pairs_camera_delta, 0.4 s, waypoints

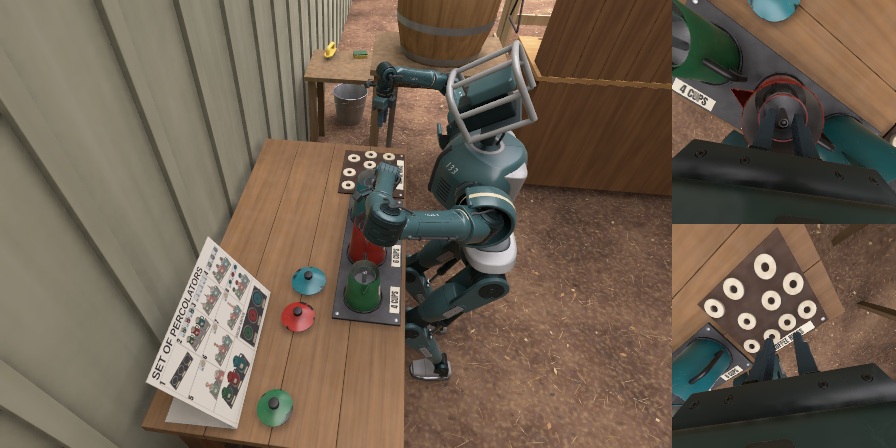R 188 -417 1628, 1 69 72, 50 -63 60, 26. L 109 -1 1319, -20 72 67, -25 -70 67, 24. Base. Camera 1103, 0 -69 -72

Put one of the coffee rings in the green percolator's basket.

R: position x=+0 y=+0 z=+0 | L: position x=-4 y=-7 z=-70 rotation rx=+0.4 ry=+1.0 rz=-1.0 grip=+1 | base forward=+0 left=+0 turn_left=+0.0
